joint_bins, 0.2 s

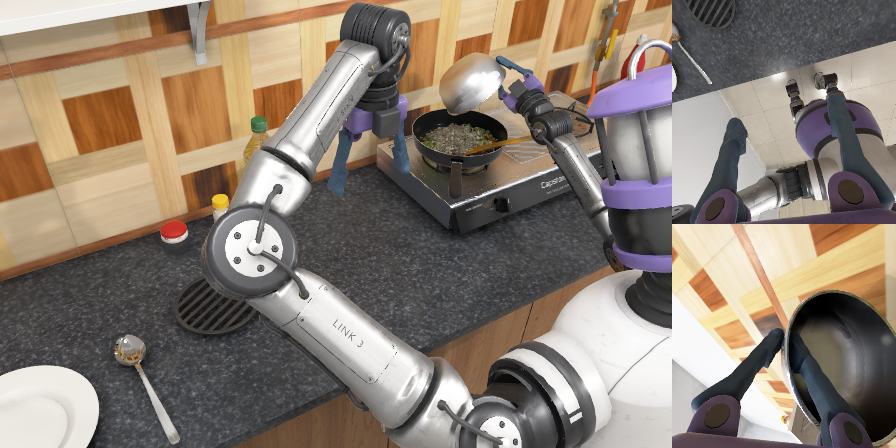R joints 48 25 -8 73 -156 10 -48, 770 -410 1196, 94 -1 35, 27 64 -72, 3. L joints 131 34 -87 88 -54 115 -117, 407 181 1291, 0 0 -100, 0 -100 0, 100. Torso joints 228. Camera -189 572 1770, 68 -38 -63, -49 -87 0

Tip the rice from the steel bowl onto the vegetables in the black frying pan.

128 128 128 128 128 128 128 0 128 128 128 128 128 128 128 255 128
